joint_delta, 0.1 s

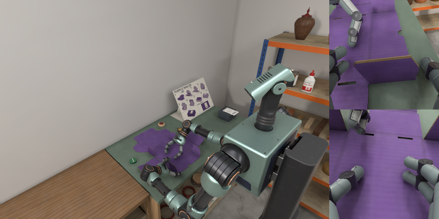R joints 36 -9 53 43 -87 -7, 584 25 22, -3 77 -64, 98 13 11, 57, tips 0 -38 145, 12 36 146, -12 35 146. L joints 10 10 86 73 -92 -5, 477 95 34, 3 -89 -45, -99 5 -16, 106, tips 0 62 146, 12 -60 147, -12 -60 147. Torso joints 754. Base. Camera -194 715 1008, 66 -55 -51, -66 -75 -4

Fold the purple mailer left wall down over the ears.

R497500488494514487501t500501500i500500500m500502501 L505502495501499501501t500500500i500500500m500500500 T499 B500500500
